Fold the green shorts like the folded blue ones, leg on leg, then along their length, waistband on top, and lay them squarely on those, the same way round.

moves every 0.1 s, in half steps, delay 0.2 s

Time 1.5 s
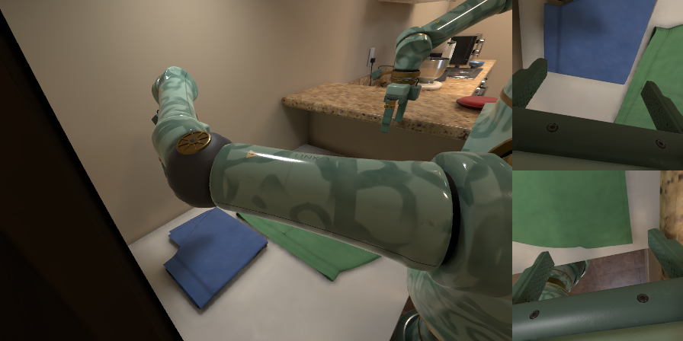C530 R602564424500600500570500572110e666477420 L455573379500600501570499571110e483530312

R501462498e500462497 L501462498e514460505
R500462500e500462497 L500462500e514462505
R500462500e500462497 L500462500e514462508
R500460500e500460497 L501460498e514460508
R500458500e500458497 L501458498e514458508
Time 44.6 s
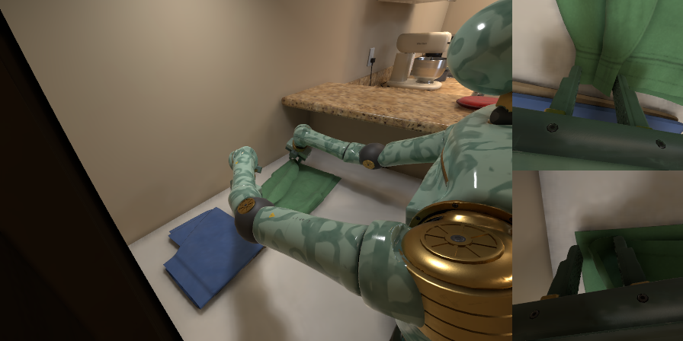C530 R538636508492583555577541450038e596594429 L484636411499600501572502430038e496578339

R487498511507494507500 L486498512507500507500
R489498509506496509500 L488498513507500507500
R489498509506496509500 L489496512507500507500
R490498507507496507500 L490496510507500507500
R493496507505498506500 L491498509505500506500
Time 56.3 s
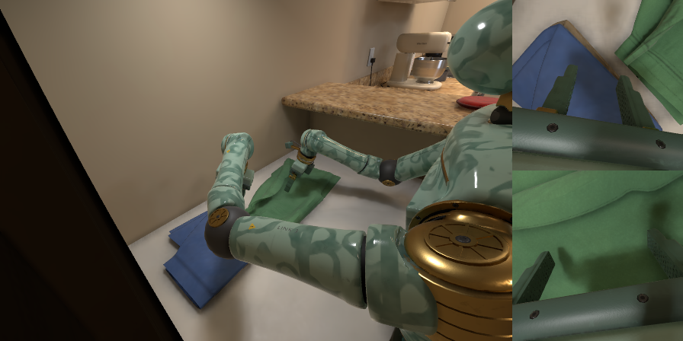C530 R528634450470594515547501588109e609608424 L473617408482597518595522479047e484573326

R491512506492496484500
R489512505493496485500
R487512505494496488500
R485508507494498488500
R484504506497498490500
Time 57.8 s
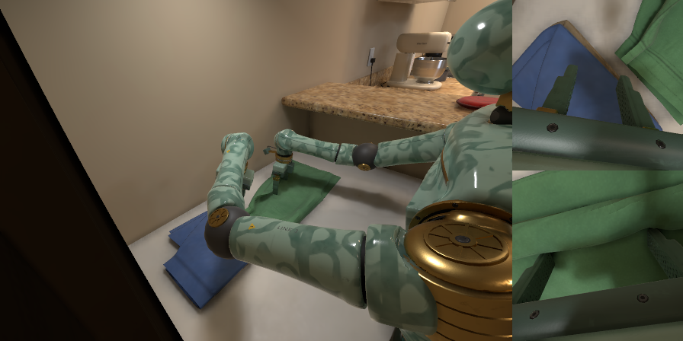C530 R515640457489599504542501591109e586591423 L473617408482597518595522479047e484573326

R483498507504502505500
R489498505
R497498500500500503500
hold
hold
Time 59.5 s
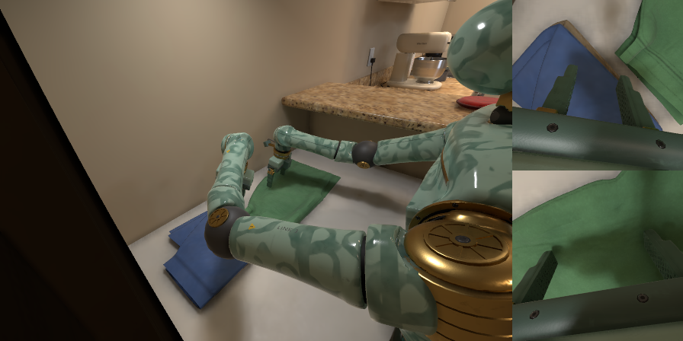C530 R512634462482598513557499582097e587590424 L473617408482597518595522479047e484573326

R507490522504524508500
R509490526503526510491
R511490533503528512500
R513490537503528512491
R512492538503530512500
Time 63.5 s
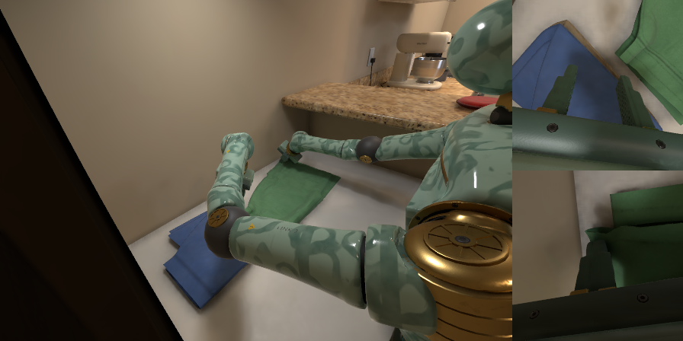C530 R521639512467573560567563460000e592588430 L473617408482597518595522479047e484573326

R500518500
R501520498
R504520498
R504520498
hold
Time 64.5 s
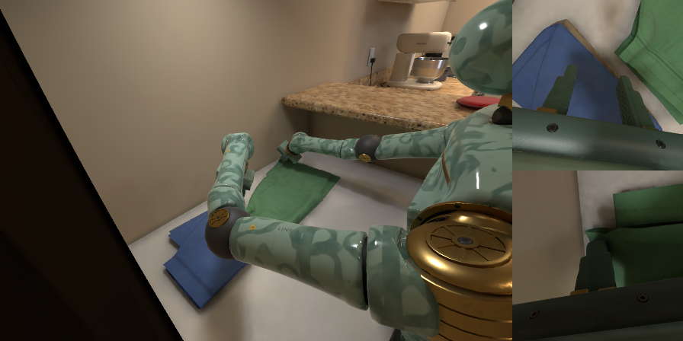C530 R521639513466571561566565461000e591587430 L473617408482597518595522479047e484573326

R518504503
R521504505
R523504506
R521504505
R521502505
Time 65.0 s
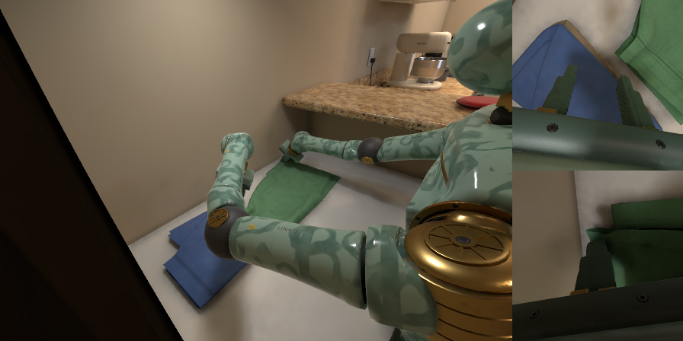C530 R524639514466572561566564461000e595591431 L473617408482597518595522479047e484573326

R518504506
R515504503
R513502502
hold
hold
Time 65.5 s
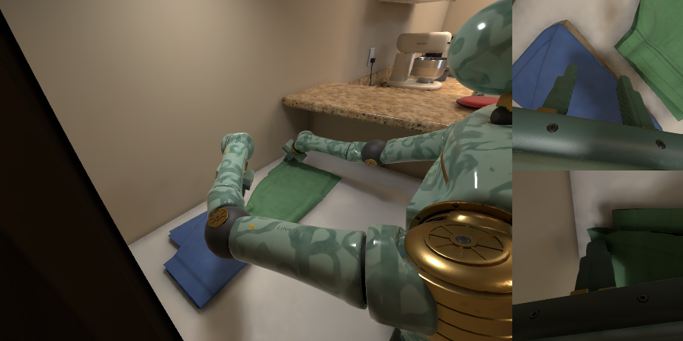C530 R528639515466572561566564461000e599593431 L473617408482597518595522479047e484573326

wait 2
R503496500498498499500 L500498500500498500500
R504488498500496497500 L499498502502494501500
R504482498501496498500 L497500500503492500500
R503480495501496498510 L497500500503492500500
R502478494501494498506 L494498501504492501500
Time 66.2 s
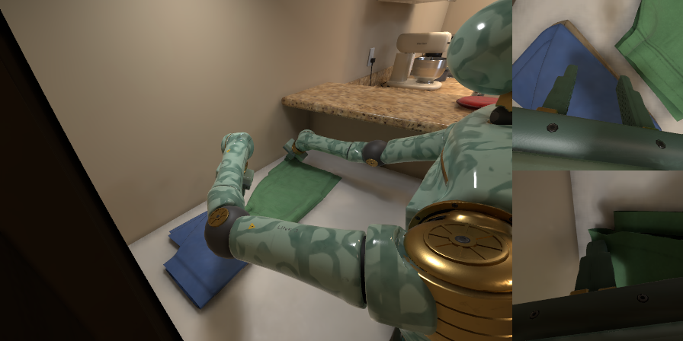C530 R528637515466572560568563462000e600594432 L473617408481597518596522482047e484573326

R502478494501494498500 L496498502504490501500
R503478492502492497505 L494500501503490500500
R503478490502488494507 L494500501504488501503
R501478481503482492500e521504508 L494498501504486501500
R500474473503478492504 L494498501504484501500
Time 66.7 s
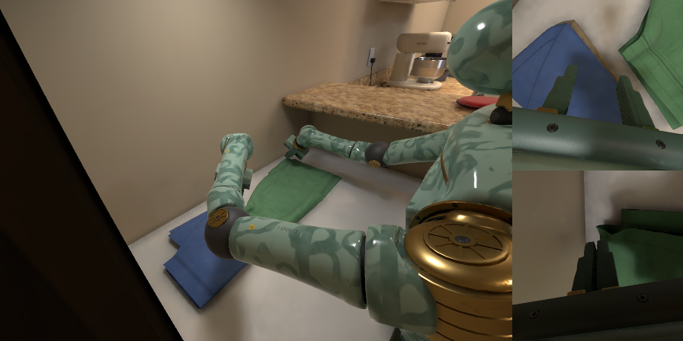C530 R529632513464572559571562468008e604595432 L471617409480596519597522491047e484573326

R501472464504478491500 L493498503507482500500
R499472457504478491504 L492500501507482500500
R494472449504476491500 L490500503507482500500
R495474442503474490505 L490500503507482500503
R494476437503474490500 L490498503507482500500
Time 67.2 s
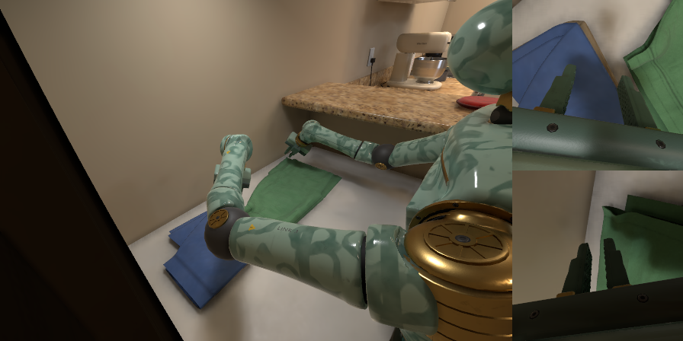C530 R529625503459574553581556485016e611599432 L469617409477595521597522508050e484573326

R492476435504474491504 L489498502506480502500
R492482433504474488500 L490500503506480502500
R492486433504474488504 L490500503507480500500
R488488430503472490500 L490500503507480500500
R489490426504472488504e507506497 L488498503507478500503
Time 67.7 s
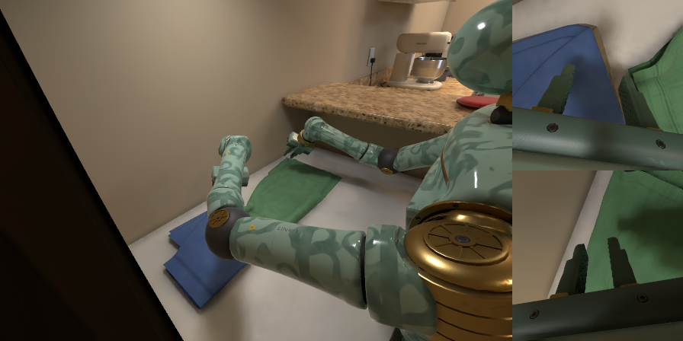C530 R527619486455576546588547508029e614603431 L466618411472593522594521528053e484574326

R489492423504472488500 L488498503507478500500
R488492420504472488505 L490498503509478501500
R485492418504470488500 L490498503509478501500
R484494415504470488504 L490500503507478500500
R484494415504472488500 L489500505507480500500
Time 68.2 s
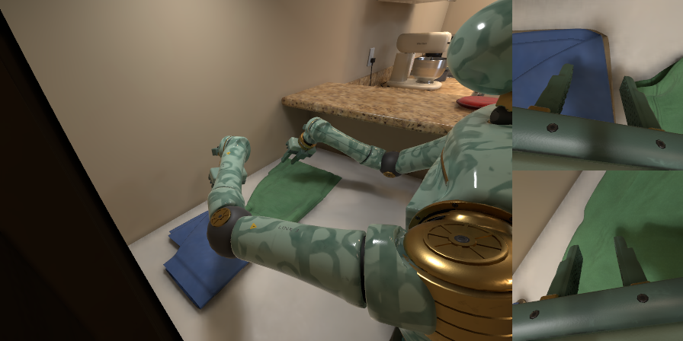C530 R524617465452580537587536534038e614604429 L463617412467592523586518548056e485574327

R482494416504472488504 L489498505509480501504
R480494417504472488500 L489498502509478501500
R481496423504472488503 L489500502507478500500
R481496427503472490500 L490500503507480500500
R480496432504474491503 L490498503507480500500
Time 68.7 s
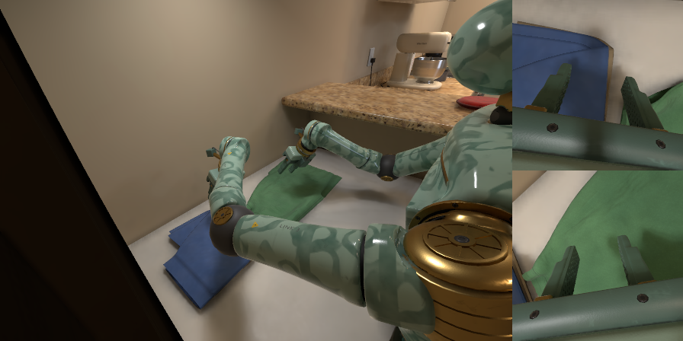C530 R519616445453583529579526555046e610605426 L460618413463590523575515564060e486574328

R480496434504476491500 L490498503507480500500
R481498437503476490503 L490498503507482500503
R482498443503478490500 L492498504506484502500
R481500444503480492503 L493498503506484502500
R482500446503480492500 L492498501506484502500
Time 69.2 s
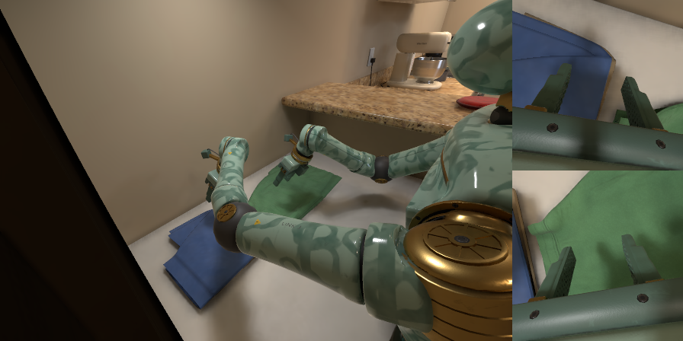C530 R514616426455587521566516574055e601605423 L457618414460589521562510578061e487574330

R483498448503480492500 L492500501506484499500
R482498450503480492500 L493500503506484499500
R483500456503482492504 L493498503504486501500
R483500458503482492500 L493498503504486501503
R485500460502484494500 L494498501504486501500
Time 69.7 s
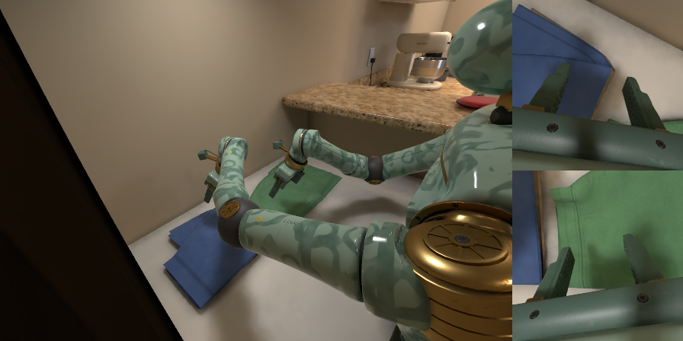C530 R509616412459590516551508585058e593603419 L455618415456588519549505587063e489574333

R483500461502484494500 L494498501504488501500
R484500464502484494504 L494498501504488501500
R486500468502486494500 L496498502504488501500
R488500472501488496500 L496498502504490501500
R493500483
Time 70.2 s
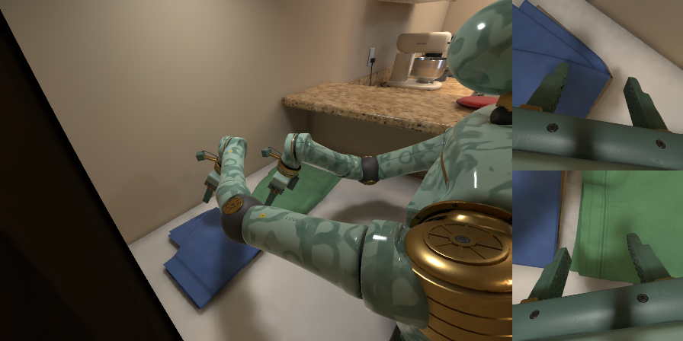C530 R504617401464592512536502593066e585599414 L453618415454587517537501593066e490573335

R497498493500498500500
R501498498 L501500498
hold
hold
hold
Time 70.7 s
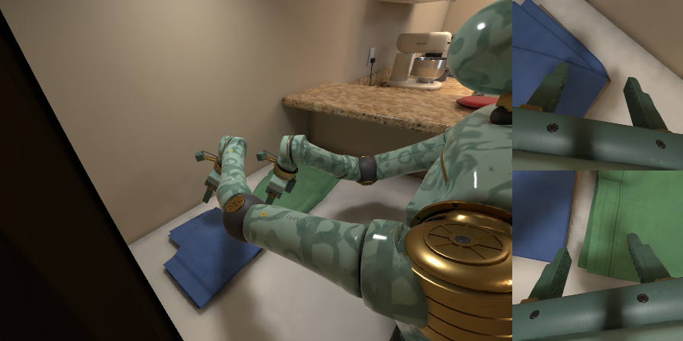C530 R502617398464593511532502595066e583599413 L452618416453587517534500594066e491574335

Re499506492
Re497518476
R500500500e496524465
Re497516473
R503500500
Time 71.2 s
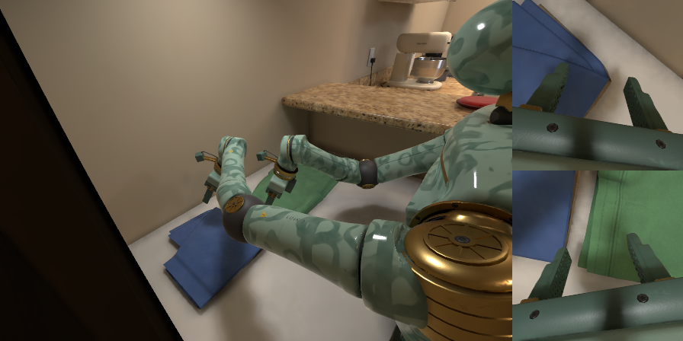C530 R502617398464593510532502595066e583600411 L452618416453587517534500594066e491574335

hold
hold
hold
B500500495
B500500484
B500500468
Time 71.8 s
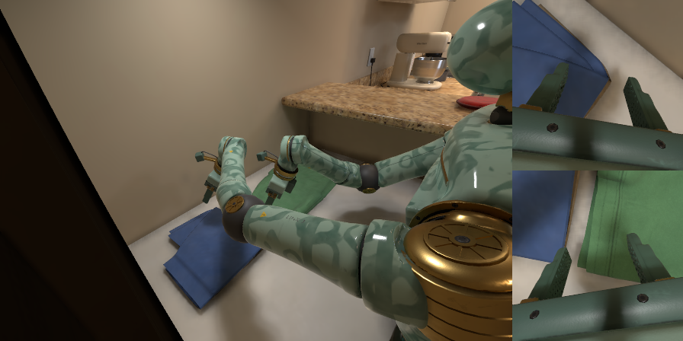C530 R502617398464593511533502595066e584603407 L452618416453587517534500594066e491574336

B500500454
B500500442
B500500435
B500500431
B500500432
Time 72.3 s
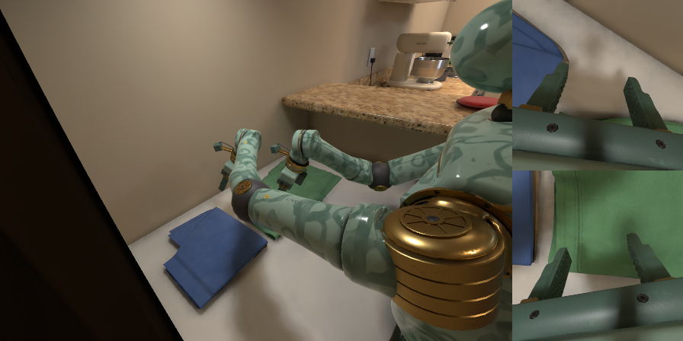C530 R515617412466593515545502589066e596603410 L468618436456587523546500589066e495574351

B500500436
B500500445
B500500456
B500500471
B500500486
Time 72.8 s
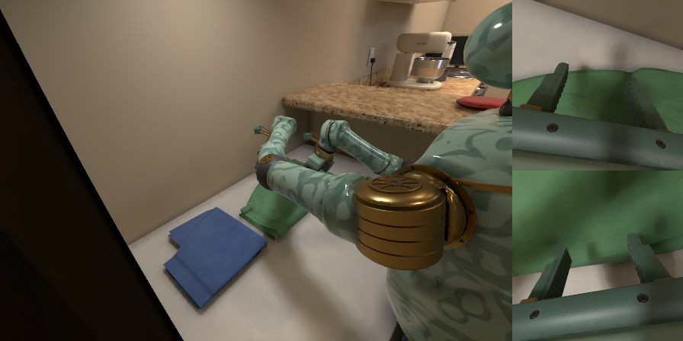C530 R544617433471593524567502575066e623603410 L505618468463587533567500574066e510574381

hold
hold
hold
hold
R498514499 L498512499
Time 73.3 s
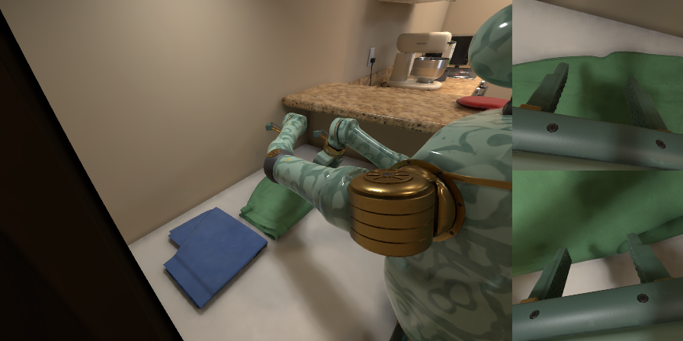C530 R548617435472593525569502572066e626603409 L511618472464587535570500571066e511574383

R496528499500500500497 L497526500500500500497
R494538501 L496534502
R494538501503500500500 L496534502
R496540499 L496536499
R496540499501502498500 L496536499
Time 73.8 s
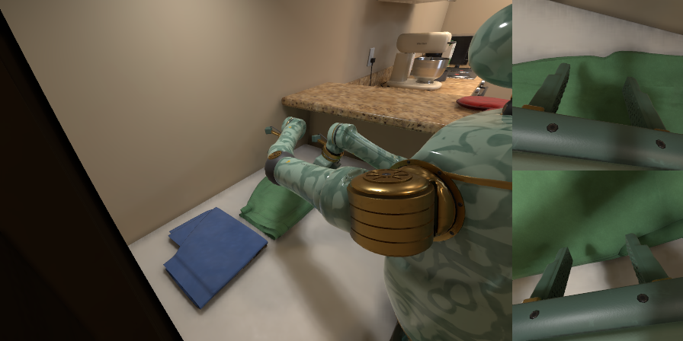C530 R547623435472593525569501572063e627605408 L510624473465587535570500571063e513576383

R496538499 L497534500
R496532499500500500497 L499532502502500501497
R500528500 L500526500
R500524500502500501500 L500522500
R500520500 L500520500
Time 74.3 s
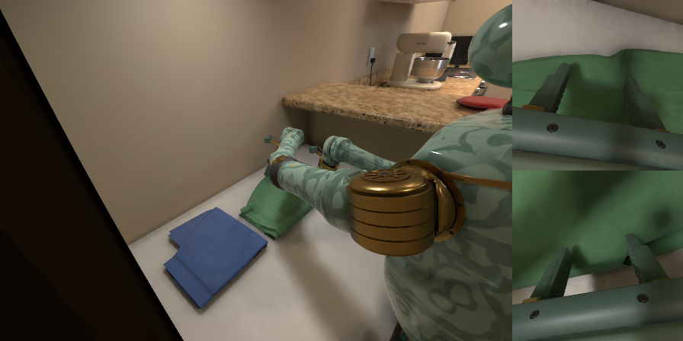C530 R546633435473593526570500571060e628607406 L509634473464587535570500571060e516580383

R501518498 L498516499
R500512500 L500512500
R500508500 L501508498
L501504498
hold
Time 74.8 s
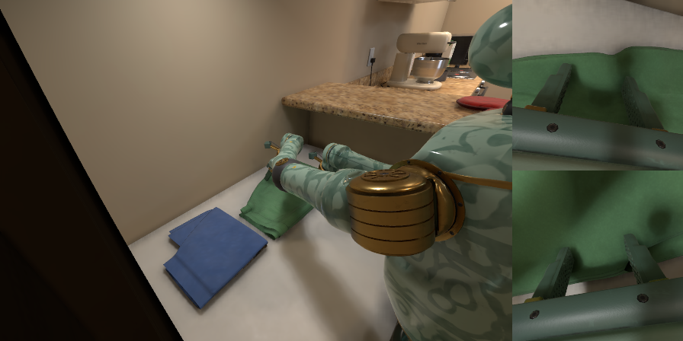C530 R546639436473593526570500571060e629608405 L509638473464586535570500571060e517581383

hold
hold
R501504498 L501502498
R501508498 L501508498
R501510498 L501510498
R500508500 L501508498
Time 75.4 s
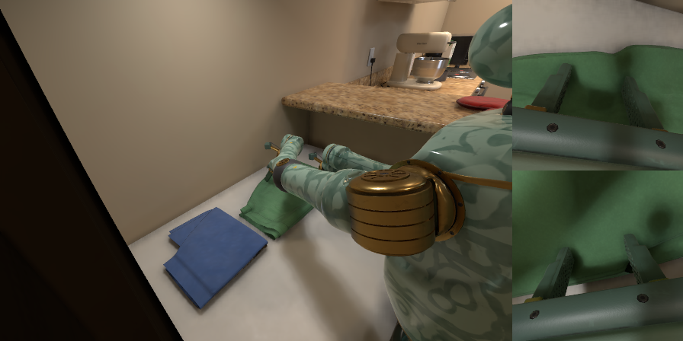C530 R546640436473593526570500571060e629609405 L509640473464586535570500571060e518581383

hold
R501504498
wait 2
L500504500
R500506500498500499494 L500506500498500499494
hold
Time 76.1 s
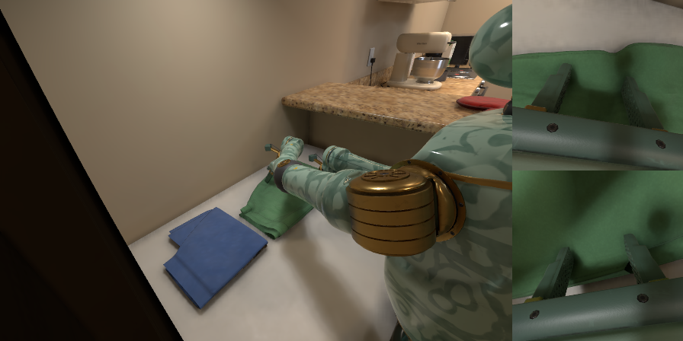C530 R546641436473592527570500571060e629609405 L509641473464586536570500571060e518582383

L498506499
hold
R501506498500500500494 L498506499500500500495
hold
hold
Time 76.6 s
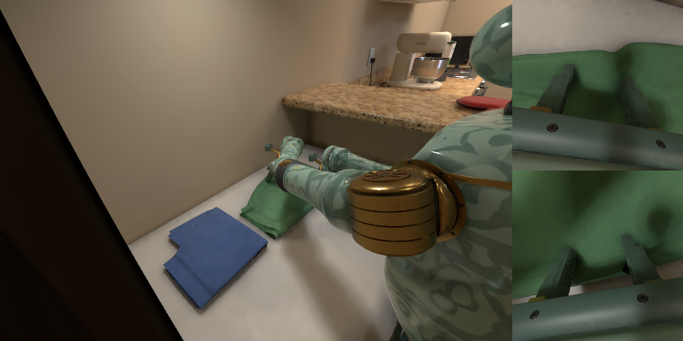C530 R546641436473593527570500571049e629609405 L509641473465586536570500571049e518582383

hold
R500506500498500499494 L498506499497500500494
hold
L498506499500500500500
hold
R500506500500500500494 L498506499500500500494
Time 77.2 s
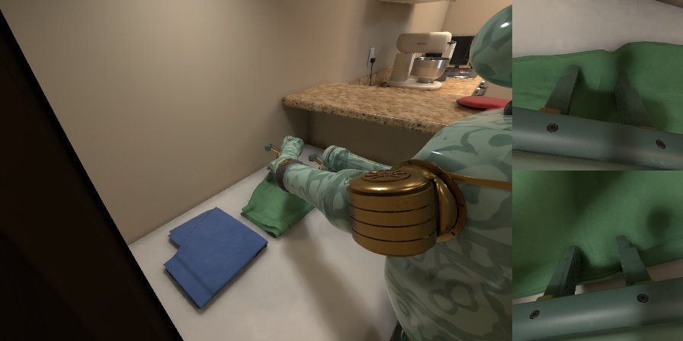C530 R546641436473593526570500571043e629609405 L509641473464587535570500571044e519582383

hold
hold
hold
R501506498498500499495 L500506497498500499494
hold
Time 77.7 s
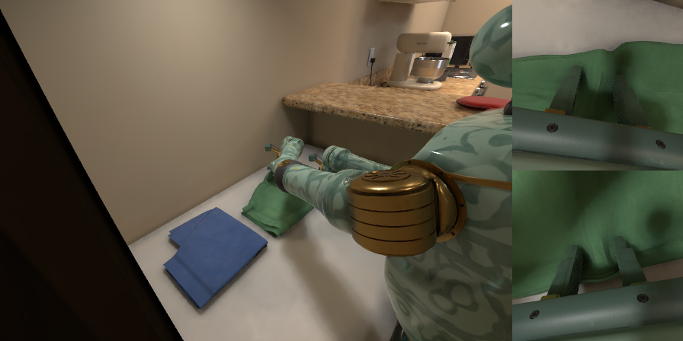C530 R546641436473592527570500571037e629609405 L509641473464586536570500571038e518582383

hold
L498506499
R500506500500500500493 L498506499499500502494
hold
hold
L497506498498498499500
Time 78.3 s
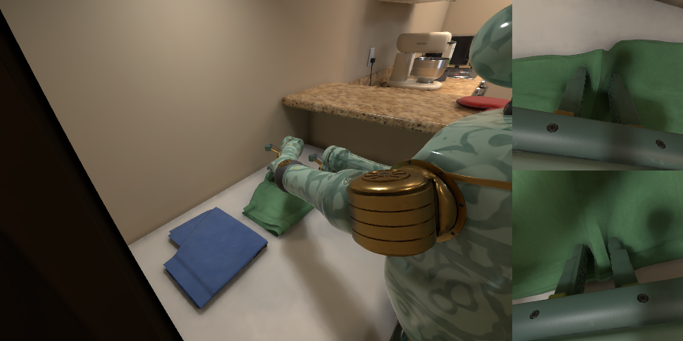C530 R546641435472592527570500571027e629609405 L509641473464586536570500571027e519582383

R503506500498500499494 L497506498498498499494
L498506499
hold
hold
R502506501500500497494 L498506499500500500494
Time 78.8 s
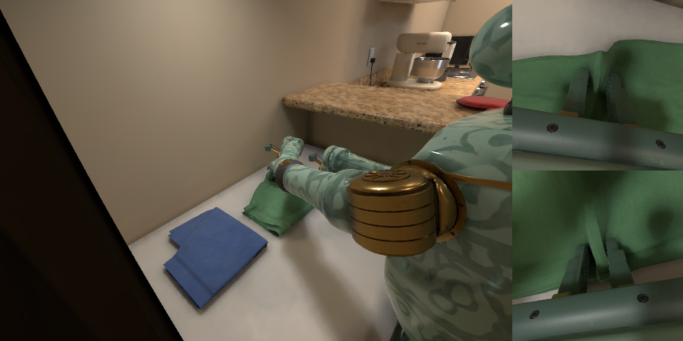C530 R546641435472592526570501572022e630609405 L509641473464586535570500572022e519582383

hold
hold
hold
R500508500500500500492 L498506499498500499492
hold
hold
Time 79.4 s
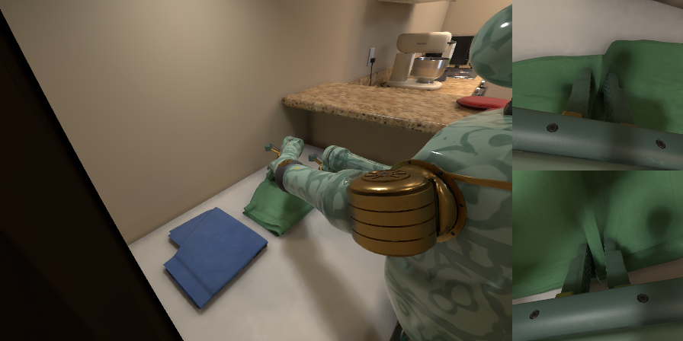C530 R546640436473593526570500572012e629609405 L509641473464586535570500571009e519582383

hold
R503508500500500497494 L498506499500500500495
L498506499500500500495
R500508500498500499494 L498506499
R501508498500502500494
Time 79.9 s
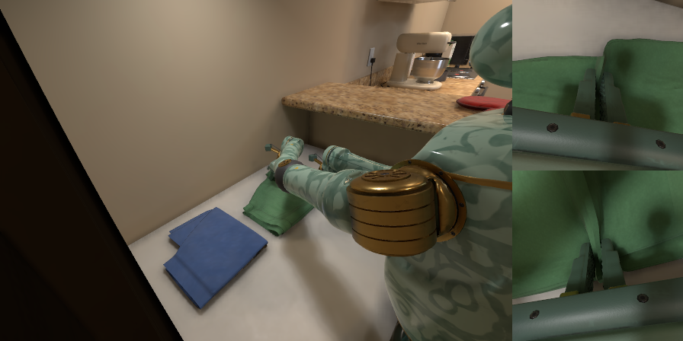C530 R546640436473593527570500572011e629609405 L509641473464586535570500571007e519582383

R501508498500502500495
R501508498498500499500
hold
hold
hold
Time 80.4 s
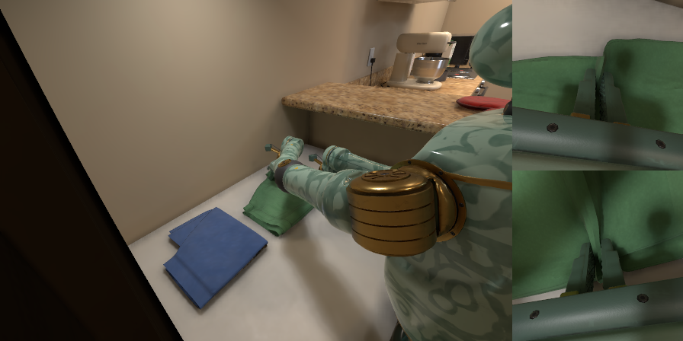C530 R546641436473592527570500571011e629609405 L509641473464586535570500571007e519582383

hold
R501500498 L498500499
R501494498500500500500 L498492499
R498486499 L498486499
R501480498500500503500 L500480497499500502500
R501478498 L501478498
R501478498 L501478498
